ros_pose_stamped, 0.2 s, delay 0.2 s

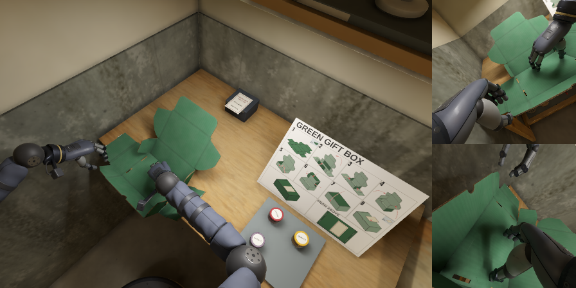R 532 111 867, 20 -7 -98, 39 92 1, 86, tips 16 -3 125, 21 97 126, 3 98 125, -13 99 122, -27 98 106. L 477 339 939, 11 -15 -98, -95 29 -15, 30, tips 15 -25 125, 21 -69 126, 4 -69 125, -12 -69 122, -28 -71 109. Base. Camera 242 -206 1714, 53 20 -83, 40 -92 3
right_pose: {position: {x: 0.5322, y: 0.1113, z: 0.8673}, orientation: {x: 0.200, y: 0.974, z: -0.015, w: 0.108}}
right_gripper: {position: 0.0855}
right_thumb: {thumb_x: 0.0158, thumb_y: -0.0031, thumb_z: 0.1250}
right_index: {index_x: 0.0208, index_y: 0.0969, index_z: 0.1258}
right_middle: {middle_x: 0.0035, middle_y: 0.0980, middle_z: 0.1252}
right_ring: {ring_x: -0.0129, ring_y: 0.0989, ring_z: 0.1217}
right_little: {little_x: -0.0273, little_y: 0.0980, little_z: 0.1056}
left_pose: {position: {x: 0.4767, y: 0.3392, z: 0.9388}, orientation: {x: -0.589, y: 0.802, z: -0.094, w: 0.003}}
left_gripper: {position: 0.0296}
left_thumb: {thumb_x: 0.0148, thumb_y: -0.0246, thumb_z: 0.1246}
left_index: {index_x: 0.0212, index_y: -0.0691, index_z: 0.1257}
left_middle: {middle_x: 0.0042, middle_y: -0.0693, middle_z: 0.1252}
left_ring: {ring_x: -0.0121, ring_y: -0.0694, ring_z: 0.1216}
left_little: {little_x: -0.0279, little_y: -0.0715, little_z: 0.1090}
base: {forward: 0.0000, left: 0.0000, turn_left: 0.000}

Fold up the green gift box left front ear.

right_pose: {position: {x: 0.5323, y: 0.1091, z: 0.8579}, orientation: {x: 0.202, y: 0.974, z: -0.010, w: 0.106}}
right_gripper: {position: 0.0704}
right_thumb: {thumb_x: 0.0207, thumb_y: 0.0012, thumb_z: 0.1250}
right_index: {index_x: 0.0219, index_y: 0.0982, index_z: 0.1249}
right_middle: {middle_x: 0.0036, middle_y: 0.0974, middle_z: 0.1252}
right_ring: {ring_x: -0.0129, ring_y: 0.0991, ring_z: 0.1217}
right_little: {little_x: -0.0275, little_y: 0.0987, little_z: 0.1055}
left_pose: {position: {x: 0.4667, y: 0.3444, z: 0.8967}, orientation: {x: -0.589, y: 0.798, z: -0.126, w: 0.025}}
left_gripper: {position: 0.0298}
left_thumb: {thumb_x: 0.0148, thumb_y: -0.0241, thumb_z: 0.1246}
left_index: {index_x: 0.0213, index_y: -0.0690, index_z: 0.1257}
left_middle: {middle_x: 0.0041, middle_y: -0.0692, middle_z: 0.1252}
left_ring: {ring_x: -0.0122, ring_y: -0.0693, ring_z: 0.1216}
left_little: {little_x: -0.0278, little_y: -0.0713, little_z: 0.1090}
base: {forward: 0.0001, left: 0.0000, turn_left: -0.001}
